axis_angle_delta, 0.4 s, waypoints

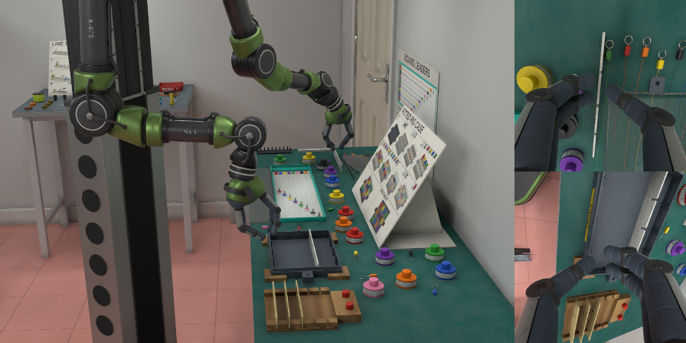R 374 -80 92, 31 26 -91, 59 70 40, 10, tips 0 -14 145, 12 12 146, -12 13 146. L 208 743 59, -10 17 -98, 87 49 0, 12, tips 0 15 145, 12 -14 147, -12 -14 147. Base. Camera 1071 -1347 721, -47 83 -32, 87 48 -3

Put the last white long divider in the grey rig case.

right position: 0.9 -2.2 0.3; rotation: 0.20 0.01 -0.98 34.2; gripper: 1.0; thumb: 0.0 -0.1 0.0; index: 0.0 0.1 0.0; middle: 0.0 0.1 0.0
left position: 0.0 0.0 0.0; gripper: 1.2; thumb: 0.0 0.1 0.0; index: 0.0 0.0 0.0; middle: 0.0 0.0 0.0
base: 0.0 0.0 0.0
